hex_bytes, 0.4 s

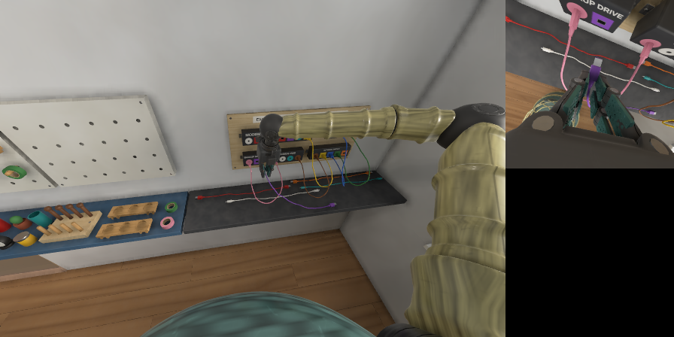R 54 484 555, -5 98 18, 98 1 21, 14. Base. Camera 1433, 0 65 76, 100 0 0

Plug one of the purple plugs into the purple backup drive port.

9B17788847DC7FB88FFFF800800800
